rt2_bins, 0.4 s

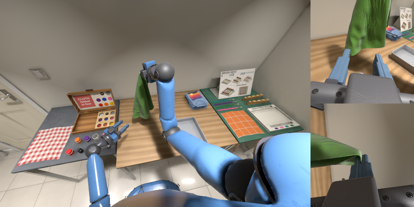R 639 -45 535, 84 31 -44, 41 15 90, 2. L 516 127 229, 71 -69 -14, -69 -72 1, 47. Base. Camera 108 -14 845, 66 -12 -74, -18 -98 0

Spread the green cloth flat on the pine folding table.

0 128 128 128 128 128 128 255 128 128 128 128 128 128 127 128 128 128
